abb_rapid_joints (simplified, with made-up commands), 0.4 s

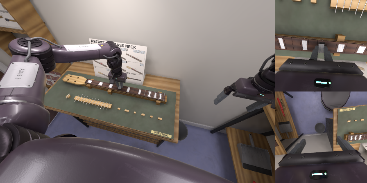R joints -22 134 25 119 -65 33 145, 420 -292 304, 0 0 -100, 0 100 0, 110. L joints 90 41 -111 79 -69 4 129, 543 268 86, 0 0 -100, -2 100 0, 19. Torso joints 835. Base. Head 16 54. Camera 126 19 676, 56 16 -82, 27 -96 0
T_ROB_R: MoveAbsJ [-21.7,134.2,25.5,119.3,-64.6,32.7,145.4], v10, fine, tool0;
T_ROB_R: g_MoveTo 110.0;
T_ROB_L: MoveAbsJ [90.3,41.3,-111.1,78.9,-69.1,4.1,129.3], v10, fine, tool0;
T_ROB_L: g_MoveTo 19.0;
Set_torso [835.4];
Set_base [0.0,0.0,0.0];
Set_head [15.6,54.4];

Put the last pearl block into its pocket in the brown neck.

T_ROB_R: MoveAbsJ [-21.8,134.2,25.4,119.2,-64.6,32.7,145.3], v10, fine, tool0;
T_ROB_L: MoveAbsJ [88.6,44.0,-110.6,80.4,-65.3,3.3,128.3], v30, fine, tool0;
T_ROB_L: g_MoveTo 0.0;
